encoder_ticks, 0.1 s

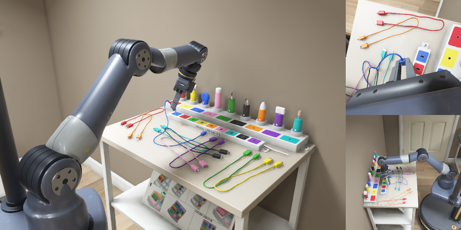R joints -35 56 35 19 99 65, 499 391 85, -33 17 -93, 49 87 -1, 15. Torso joints 343. Base. Camera 151 -653 481, 29 88 -37, 95 -31 0
1655,2684,2442,2266,3178,2792,15,343,0,0,2048

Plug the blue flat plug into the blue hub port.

1673,2711,2407,2349,3188,2861,0,343,0,0,2048
